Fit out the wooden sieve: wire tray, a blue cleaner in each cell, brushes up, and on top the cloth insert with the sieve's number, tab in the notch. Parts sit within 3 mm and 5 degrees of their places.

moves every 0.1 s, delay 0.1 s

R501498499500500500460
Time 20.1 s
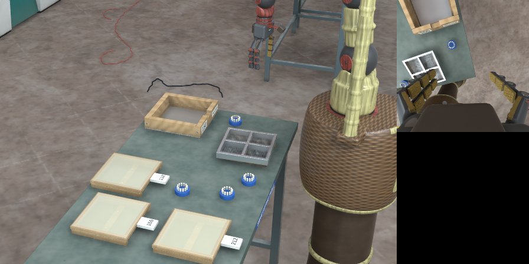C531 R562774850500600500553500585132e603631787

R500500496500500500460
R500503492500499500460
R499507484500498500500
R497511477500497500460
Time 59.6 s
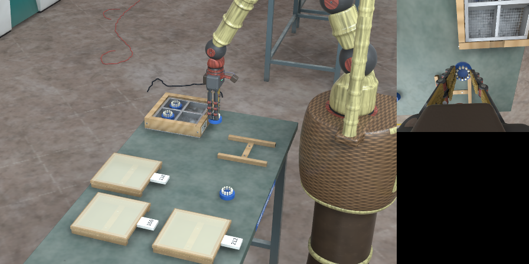C531 R511813815500600500534500594039e564657784

R481498553
R481498553
R481498553
R482499551
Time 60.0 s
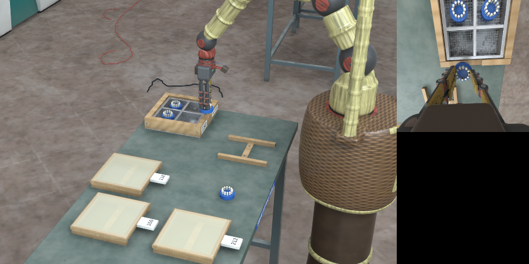C531 R502812840500600500534500594039e560668798

R483502547
R486505540
R489508531
R493509520
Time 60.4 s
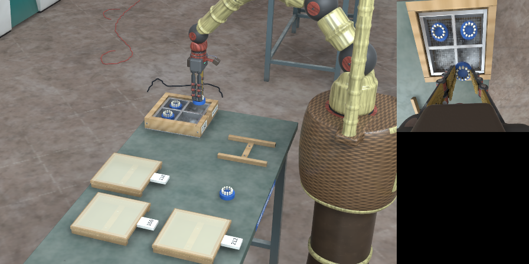C531 R495814859500600500534500594039e558679806

R496509510
R499506504
R501504500
R501501500
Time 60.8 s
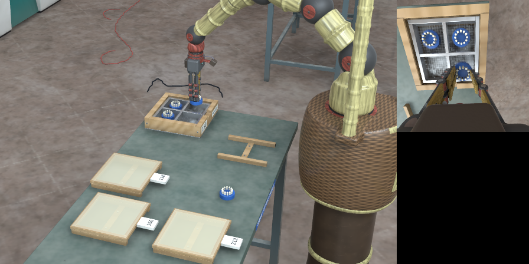C531 R493818863500600500534500594039e557683808

hold
hold
hold
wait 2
R501501499
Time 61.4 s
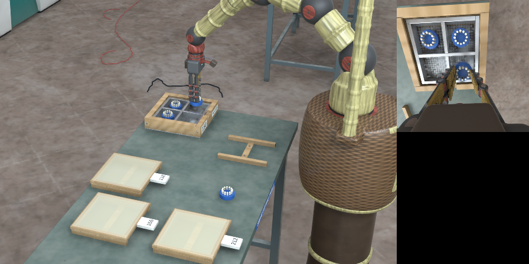C531 R493819863500600500534500594039e556684808

R501506499
R501513499500500499500
R501517499
R501517499
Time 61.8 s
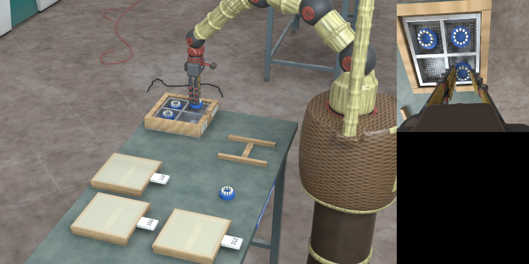C531 R493823863501600500534500594039e556686809

R502514499
R502508499500500501511
R502504499
R501502499
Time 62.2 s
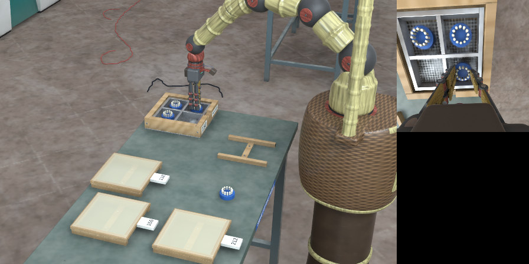C531 R493829863500600500534500594039e554691810

hold
hold
R501498500
hold
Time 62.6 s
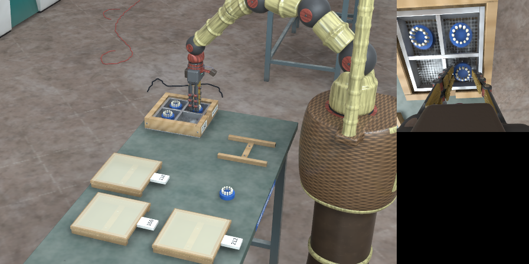C531 R493830863500600500534500594050e554691810

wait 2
R501495499
R501490499
R501482496
R503475491
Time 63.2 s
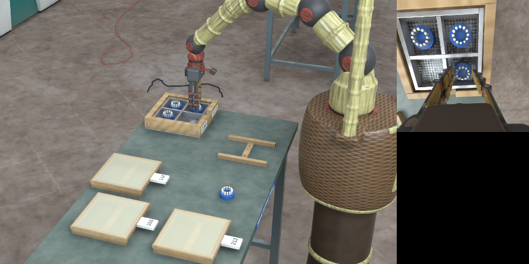C531 R493828863500600500534500594050e555690810

R505473479
R508480462
R510489448500500500506
R511495443
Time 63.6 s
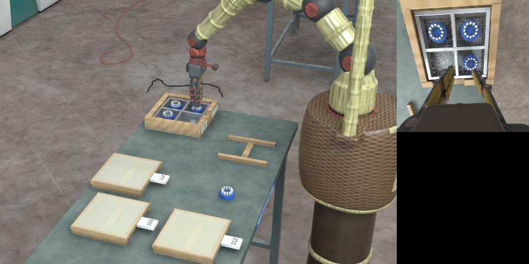C531 R495819852500600500534500594050e557679804

R511497443
R512498443
R512499443
R512499443
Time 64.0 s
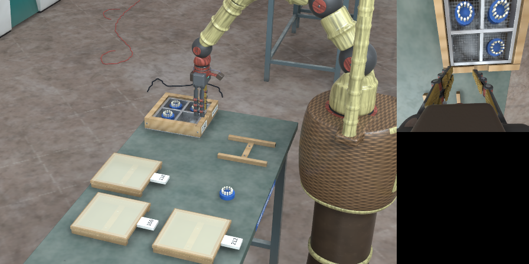C531 R499818829500600501535499594056e557669792

R512499444
R512498444
R513498444
R513498443
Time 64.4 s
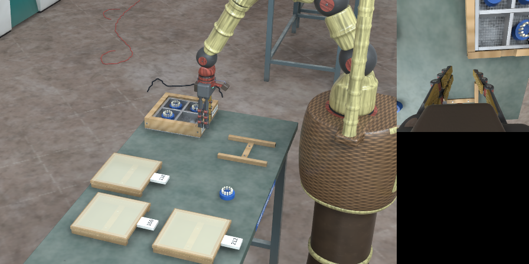C531 R503819805500600501534499594056e557663780

R512498444
R512499444
R512499444
R512498444
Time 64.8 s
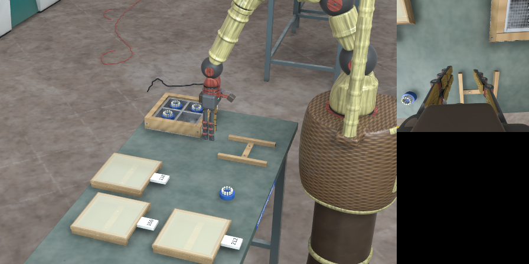C531 R508819782500600501534499594056e558658767

R512498444
R512498444
R512499443
R512499444499499500500
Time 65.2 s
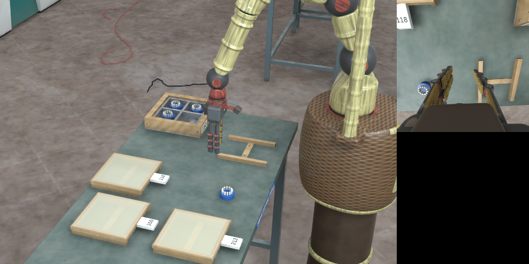C531 R512819758500600501535499594056e559655753

R511498444
R512498444
R511499444
R512502445
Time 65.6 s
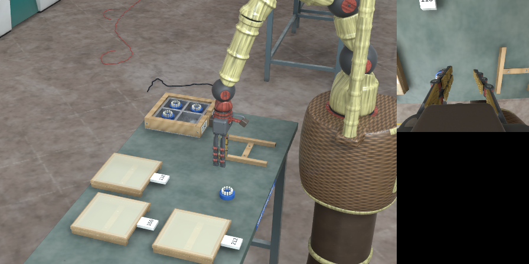C531 R516818735500600501534499594056e560654739

R510507451
R508514461
R506517474
R503516487
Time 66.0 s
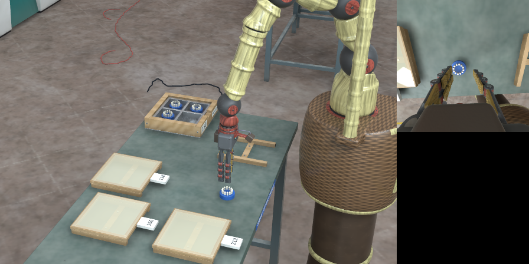C531 R519824715500600501534499594056e559658724

R502511496
R501504500
hold
R501498500
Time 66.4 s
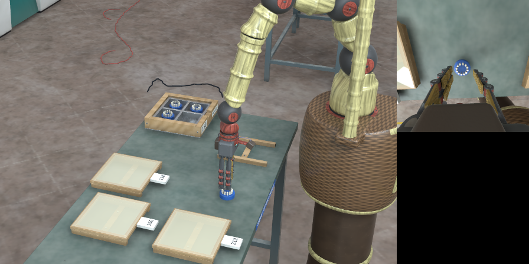C531 R520827714500600500534500594056e558660723

hold
hold
R501500500
R501504500
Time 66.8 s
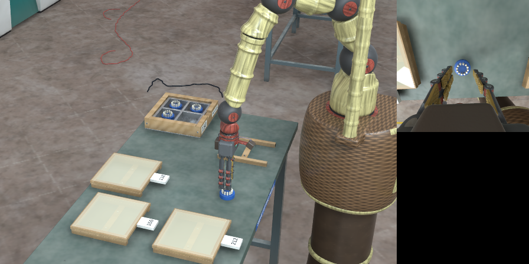C531 R520827713500600500534500594056e558660723

R501509500
R500514500
R500515500500500500478
R501512500
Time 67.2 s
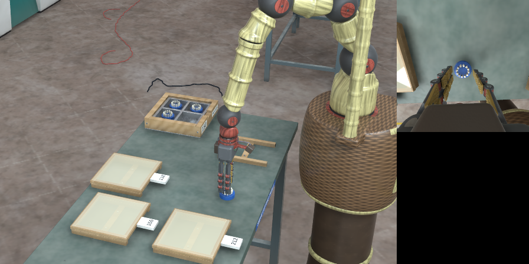C531 R519832713500600500534500594056e556663722

R501507500
hold
hold
hold
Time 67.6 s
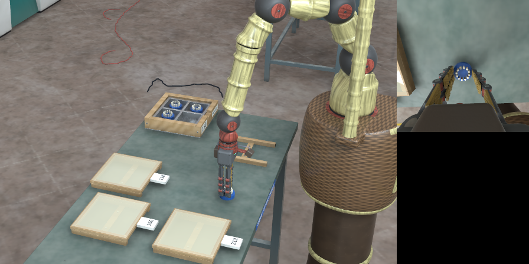C531 R519835713500600500534500594042e554667722

hold
hold
hold
R501495500499500500492
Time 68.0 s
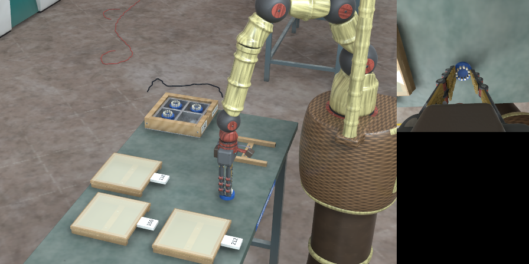C531 R519835713500600500534500594039e554667722

R502490501
R501481501
R502471503
R499462508
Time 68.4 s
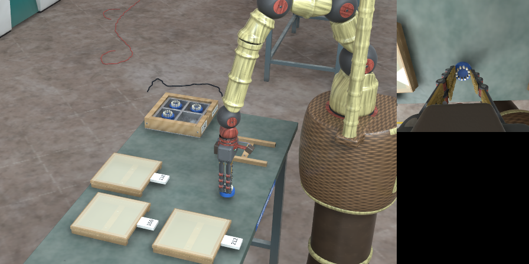C531 R519829714500600499534501594039e557661723

R497457518
R492460530
R488471544
R487485553
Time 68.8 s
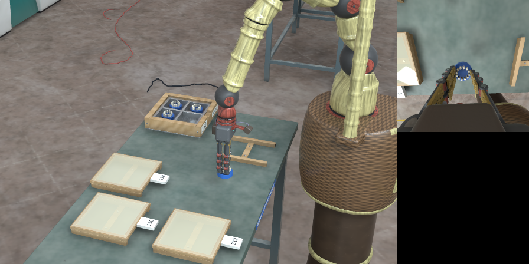C531 R516814725500600499533501594039e563651733

R485494556501501500500
R485498556
R486499556
R486498556
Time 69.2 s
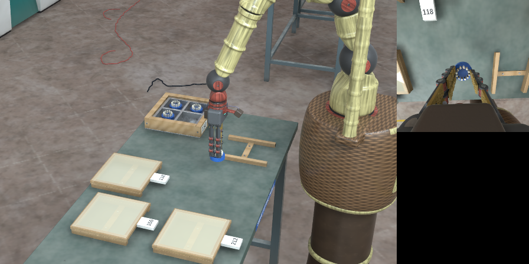C531 R510813748500600499534501594039e561651746

R486498556
R485498557
R485499557
R486500557
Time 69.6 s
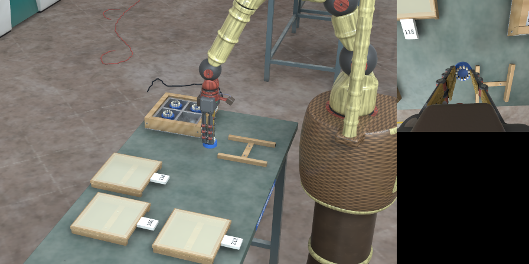C531 R504812768500600499534501594039e559653756

R485499556
R485498556
R485498556
R485499557
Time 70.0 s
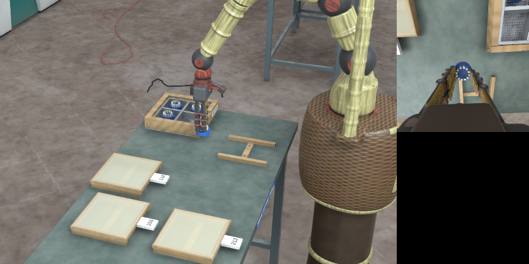C531 R498812791500600499534501594039e557657769

R485499557
R485499556
R486498556
R486499555
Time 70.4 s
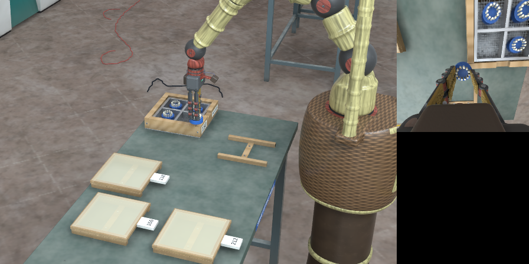C531 R492813815501600499534501594039e555664781

R487501552
R488504545
R491507536
R495509524
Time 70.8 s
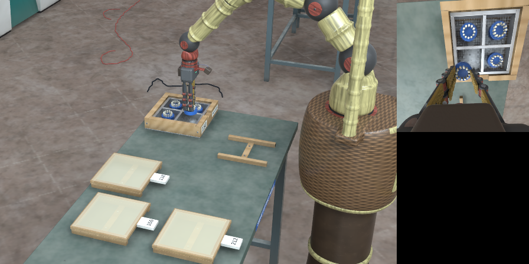C531 R486815837501600499534500594039e552675794

R498509513
R500508505
R500505501
hold
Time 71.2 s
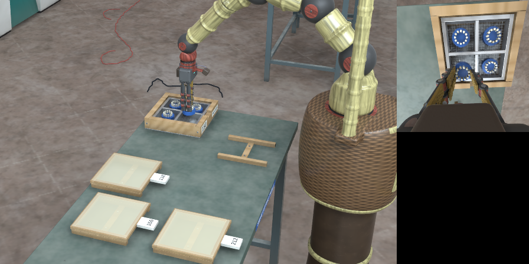C531 R485819841500600500534500594039e551679796

R501500500
hold
hold
R502498500
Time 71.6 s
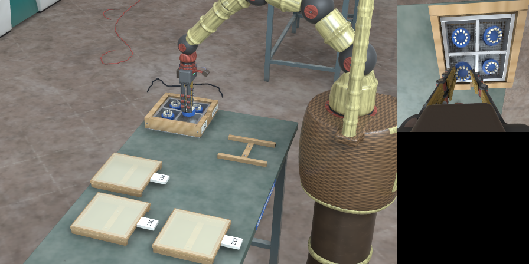C531 R485819841500600500534500594039e551679797

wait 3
R502500500
R502506499
R502512499
R502517499
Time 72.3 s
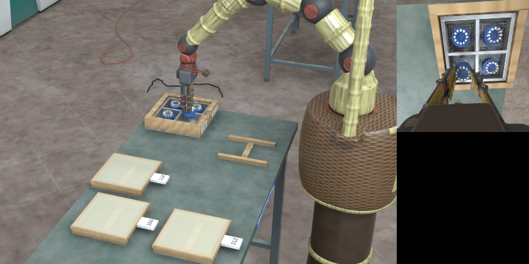C531 R485820840500600500534500594039e551680797

R501516500
R502514500
R501508500501500500511
R502505499
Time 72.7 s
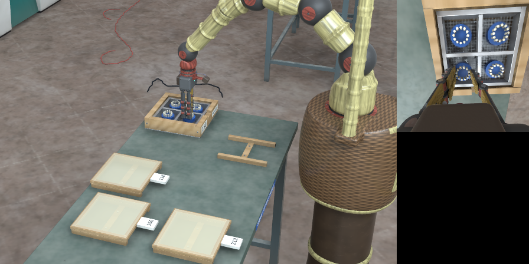C531 R485827840500600500534500594039e549685798

R501501500
hold
hold
hold
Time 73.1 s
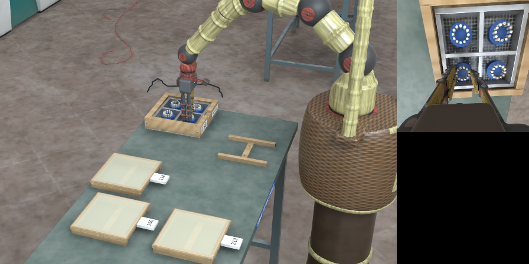C531 R485829840501600501534499594043e549686798

hold
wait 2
R502496500
R502491500
R501483497
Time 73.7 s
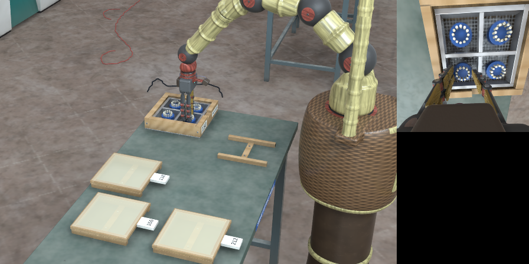C531 R485829840501600501534499594050e549686798

R499475491
R497474479
R494480463
R492489450499500500512
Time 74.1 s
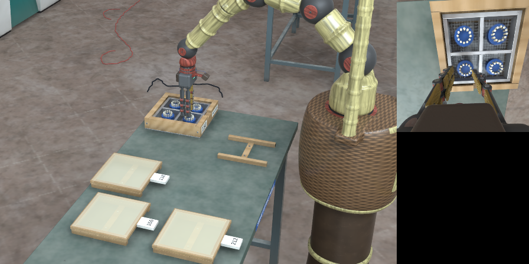C531 R484821837500600501534499594050e550679794

R490495444
R490498443
R490499443
R491498444
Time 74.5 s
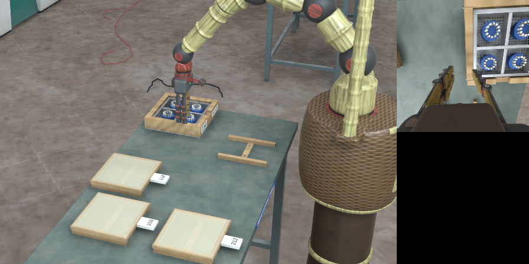C531 R480819815500600501534499594051e547674782

R491497445
R492498444
R491499444
R490498444
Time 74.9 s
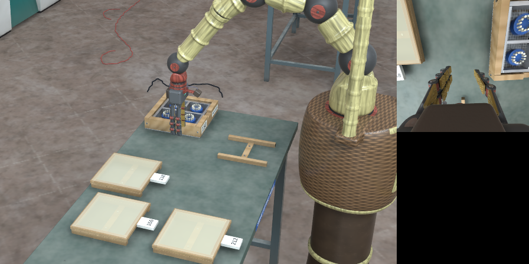C531 R475819788500600501534499594062e544672766

R490498444
R490498444
R491498444
R491498445
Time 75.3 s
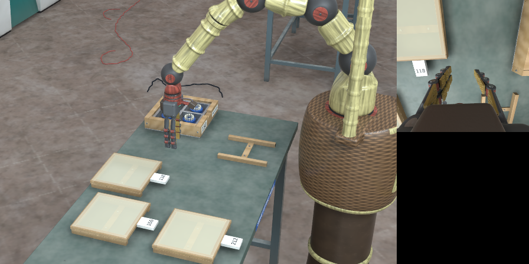C531 R470819768501600501534499594062e542672757

R491498445499499501500
R490498444
R491498444
R491498444
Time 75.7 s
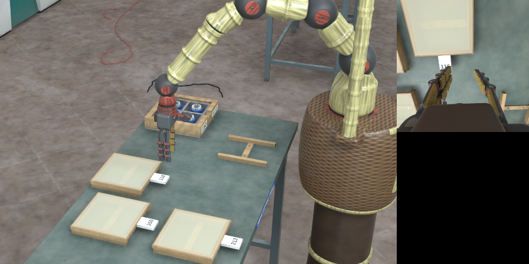C531 R465819745500600500533500594062e540673744

R490498444
R490498444
R491498444
R491498444
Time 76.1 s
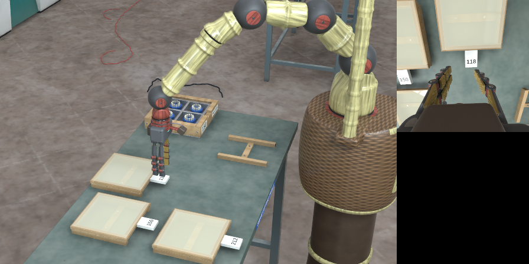C531 R460819721500600500534500594062e538677731

R490498444
R491498445
R490497444
R491498445
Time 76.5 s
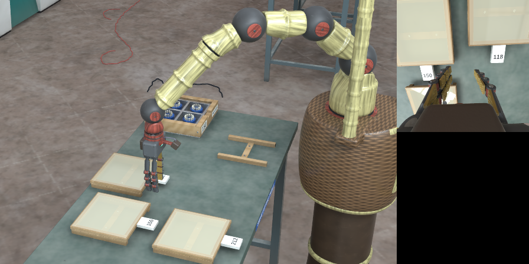C531 R456819698500600500533500594062e536683718

R491500446
R492504451
R494509459
R496512472499499501500
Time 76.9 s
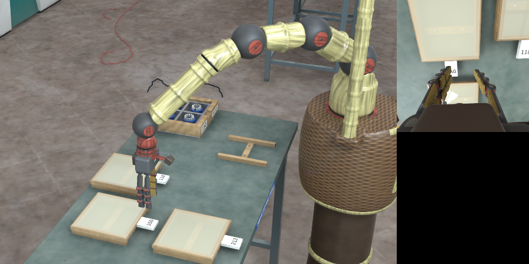C531 R451820676500600500533500594062e535692706

R499513485
R500509495
hold
hold
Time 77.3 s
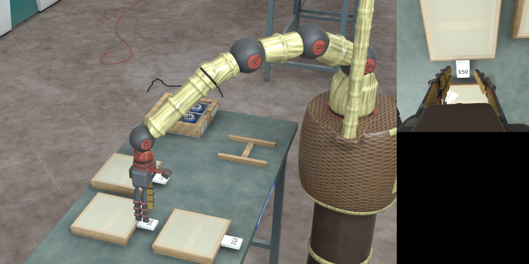C531 R449826667500600500533500595062e534700702

R502498501
hold
hold
hold
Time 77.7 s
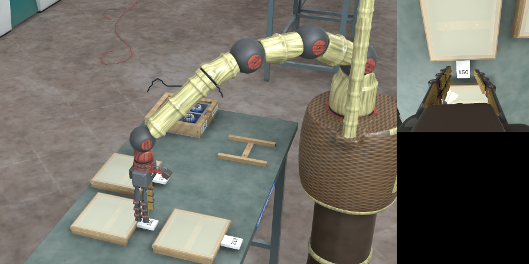C531 R449826667500600500533501595062e534700702

hold
R502499501
R502503501
R501509502501501500500
R501515502
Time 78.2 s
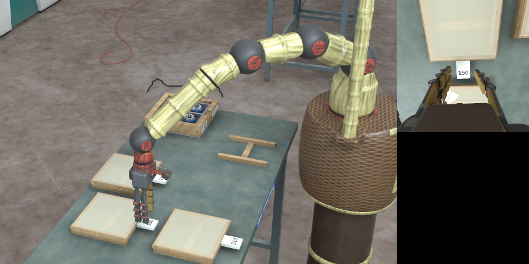C531 R449827668500600500533501594062e534701702

R501517502500501500470
R500513501
R501507501
R502501500
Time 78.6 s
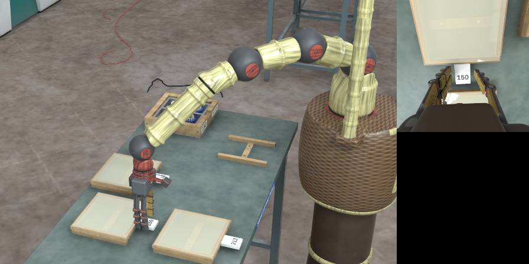C531 R449834668500600500534500594060e532708702

hold
hold
hold
hold
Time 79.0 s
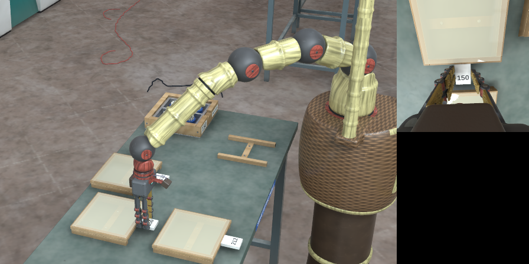C531 R449834668500600500534500594044e532708702

hold
R502495501
R502490501
R501480502
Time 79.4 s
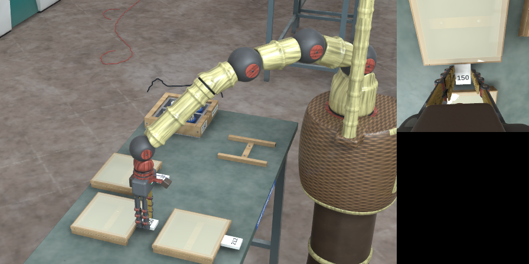C531 R449833668500600500534500594043e533707702

R502469504
R505460512
R511459525
R515466539
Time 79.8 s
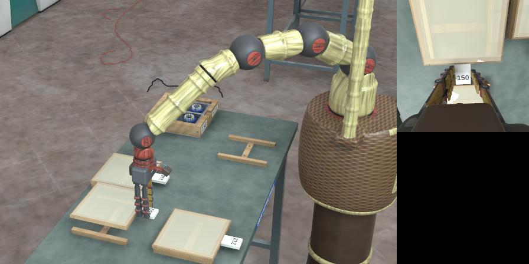C531 R450822671500600500534500594043e534698703

R518479550
R519490556
R520497557
R519497556
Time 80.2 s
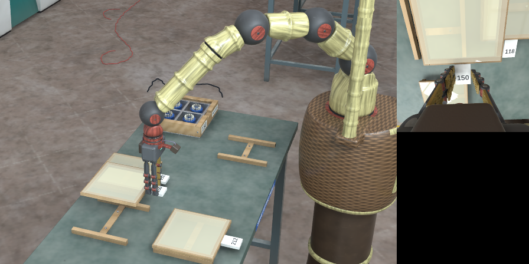C531 R457815692500600499534501594043e538682714

R520498555
R520497556
R520498557
R520498557
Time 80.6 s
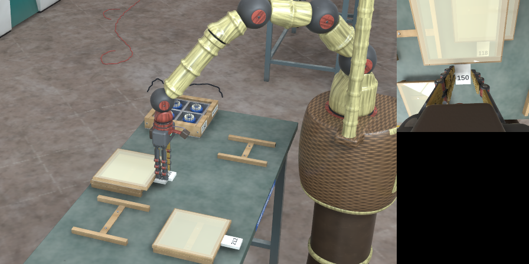C531 R465815715500600499534501594043e541673726

R520498556
R519498556
R519497556
R520498556
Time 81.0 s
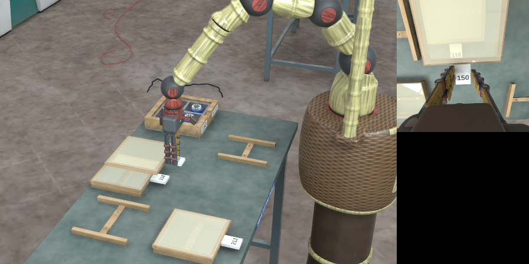C531 R473815741500600499534501594043e544667742

R520498556
R520498556
R519497557
R520498557
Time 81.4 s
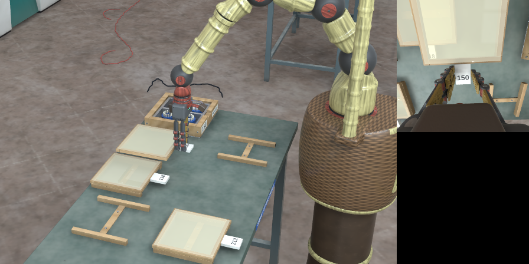C531 R481815764500600499534501594043e548664755

R519498556
R520498556
R519497556
R519497556
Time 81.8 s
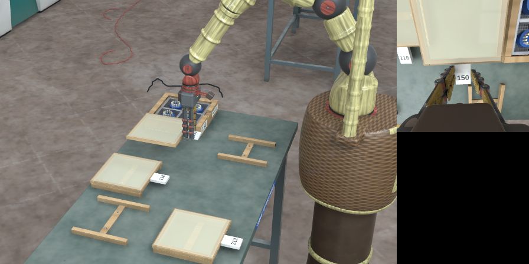C531 R489815787500600499534501594043e552663768

R519498556
R520498557
R520498557
R519497556
